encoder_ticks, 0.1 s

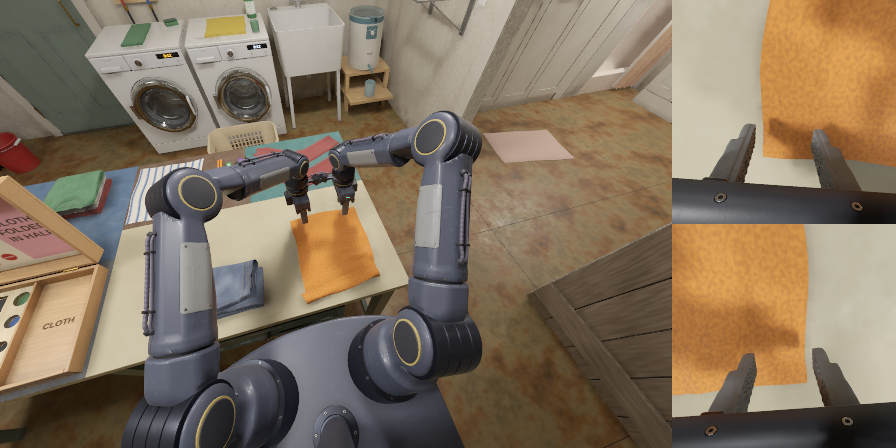R joints 8 53 14 80 -39 55 -63, 557 -195 877, -1 0 -100, 100 -2 -1, 50. L joints -16 71 17 61 -39 64 -43, 560 -50 877, -2 0 -100, -100 -2 2, 50. Torso joints 555. Base. Head -16 56. Camera 43 -21 1557, 54 -16 -83, -28 -96 0
2138,2655,2205,2962,1603,2674,1334,50,1860,2859,2247,2742,1609,2781,1558,50,555,0,0,2048,1864,2681

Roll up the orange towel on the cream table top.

2148,2689,2208,2945,1592,2669,1352,50,1865,2889,2238,2724,1612,2774,1572,50,554,0,0,2048,1864,2681
